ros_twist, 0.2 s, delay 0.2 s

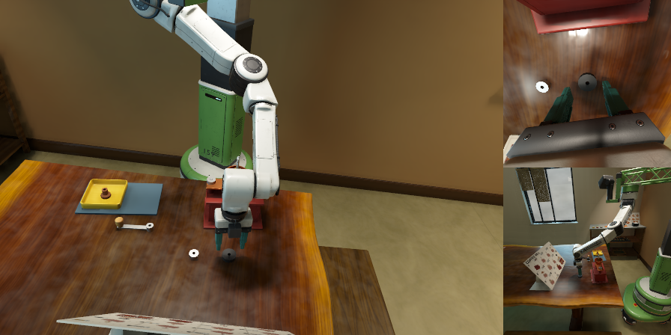R 598 477 60, 0 -1 -100, -62 78 -1, 56. Base. Camera 1128 752 800, -72 -33 -61, -49 87 11

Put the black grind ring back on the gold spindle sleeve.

twist: {linear: {x: 0.001, y: 0.000, z: -0.005}, angular: {x: 0.00, y: 0.00, z: 0.00}}
gripper: {position: 0.056}
cmd_vel: {linear: {x: 0.000, y: 0.000}, angular: {z: 0.00}}
